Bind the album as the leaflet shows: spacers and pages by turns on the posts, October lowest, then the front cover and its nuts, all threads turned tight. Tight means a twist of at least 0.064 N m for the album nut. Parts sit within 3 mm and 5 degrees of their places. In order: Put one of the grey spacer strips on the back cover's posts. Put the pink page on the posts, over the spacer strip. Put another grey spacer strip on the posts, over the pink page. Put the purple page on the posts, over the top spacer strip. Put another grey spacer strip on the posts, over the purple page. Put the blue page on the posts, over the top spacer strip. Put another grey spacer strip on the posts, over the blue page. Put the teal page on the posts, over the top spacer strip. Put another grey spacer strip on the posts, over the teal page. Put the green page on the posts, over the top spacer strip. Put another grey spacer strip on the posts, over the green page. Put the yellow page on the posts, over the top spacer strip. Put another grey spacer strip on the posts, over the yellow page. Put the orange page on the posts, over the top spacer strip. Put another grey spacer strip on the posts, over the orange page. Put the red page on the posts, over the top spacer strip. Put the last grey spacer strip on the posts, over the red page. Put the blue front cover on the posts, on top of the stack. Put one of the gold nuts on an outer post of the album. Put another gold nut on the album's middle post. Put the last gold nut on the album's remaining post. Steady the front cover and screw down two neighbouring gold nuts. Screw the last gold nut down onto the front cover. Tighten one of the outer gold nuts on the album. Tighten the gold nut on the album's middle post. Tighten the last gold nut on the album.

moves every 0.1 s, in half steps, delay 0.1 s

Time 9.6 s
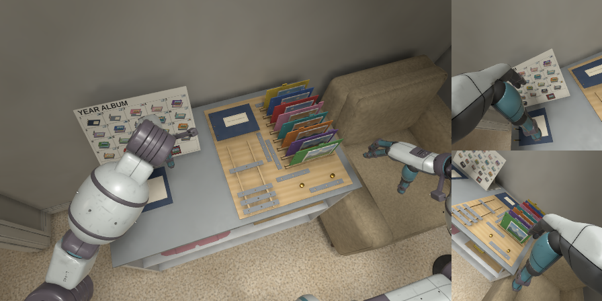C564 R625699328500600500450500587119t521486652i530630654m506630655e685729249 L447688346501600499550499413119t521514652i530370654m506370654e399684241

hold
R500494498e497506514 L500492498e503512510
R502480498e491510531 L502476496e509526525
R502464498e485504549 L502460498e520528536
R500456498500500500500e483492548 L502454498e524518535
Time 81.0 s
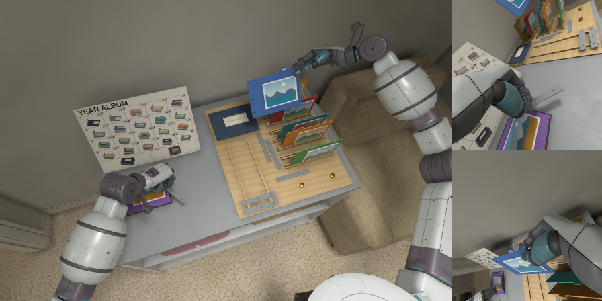C564 R563689421414531458483559579000t522549653i531566655m506568654e672695329 L439745332501600500440501420000t522453652i530435654m506431654e397704205

R410540449478500490500e469498514 L390486500499536502500
R410536449479500492500e466496515 L389484502498536501500
R412538450477502491500e465494515 L391486502498538501500e505490547
R410538449477502491500e458494517 L393488503498538501500
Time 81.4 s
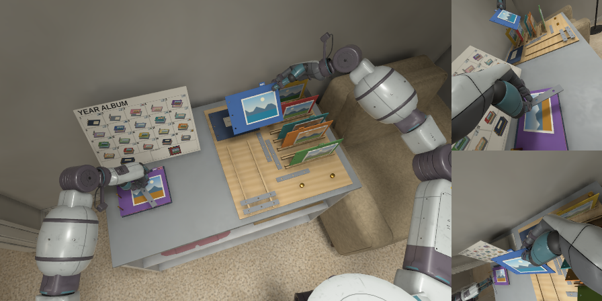C564 R543697409416529454488572569000t522549653i531566655m506568654e667694331 L415741332503600501421502438000t522453652i530435654m506431654e398704209

R410534449479502492500e453492518 L398490502497536503500
R410538449477502491500e449498519 L406498500497534503500
R412540450477502491500e447502518 L433512502497528503500
R410538449477500491500e444498515 L462524504497522503500
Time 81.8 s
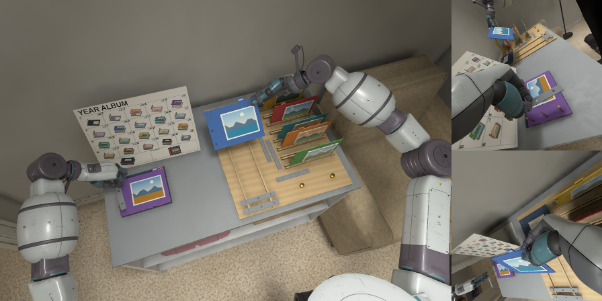C564 R524705399417527451494583556000t522549653i531566655m506568654e658693335 L394740332503600501408503461000t522453652i530435654m506431654e399702221

R410534449479500492500 L485524502497516503500
R410538449480502490500 L496520499497510503500
R411540448478502490500 L502514501
R410538449477502491500e432504512
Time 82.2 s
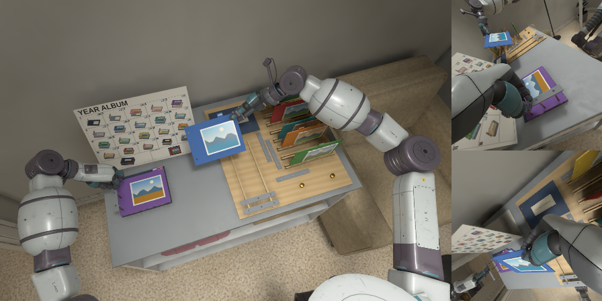C564 R505713388418525448501590543000t522549653i531566655m506568654e645693338 L391744332502600500405502470000t522453652i530435654m506431654e401702227

R412538450477502491500e428502511 L500500500
R413538448477502491500t504524490i497483492e424506510
R411536448477502491500e421510507
R410538449479502492500e420512504
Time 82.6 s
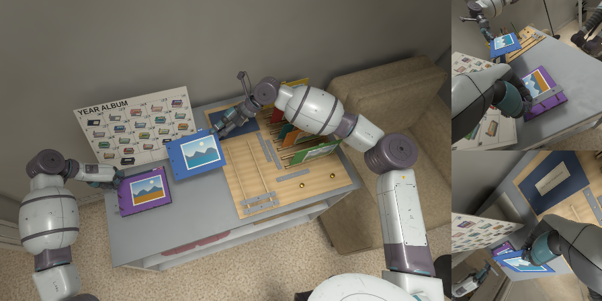C564 R486721377419521445507596526000t521549653i529566655m506568654e629694340 L391745332502600499405501470000t522453652i530435654m506431654e401703228

R414536451479502492500
R420536454479502492500t505525490i502484493
R434528462483502493500
R450522471488502497500
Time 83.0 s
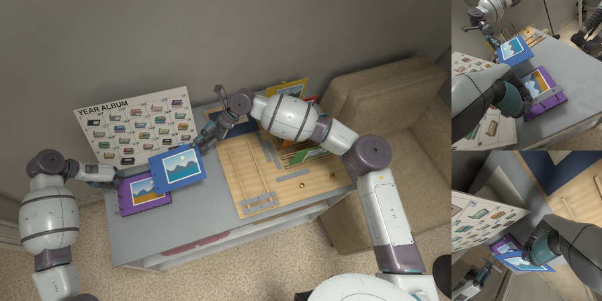C564 R468729367419518443514598512000t521549653i530566654m506568654e612698341 L391745332502600499405501470000t522453652i530435654m506431654e401703228

R466512480492502498500
R479510486494502498500e480500498
R491504495
hold
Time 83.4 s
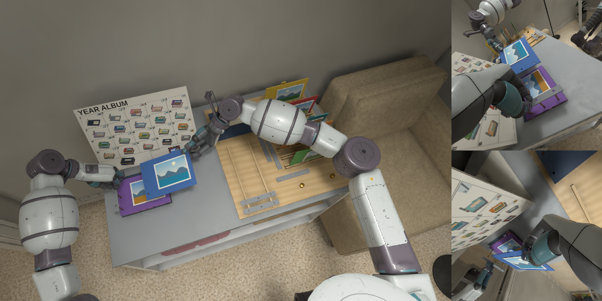C564 R462732363419517444516599506000t522549653i531566654m506568654e604700340 L391745332502600499405501470000t522453652i530435654m506431654e401703228

R500500500
hold
hold
hold
hold
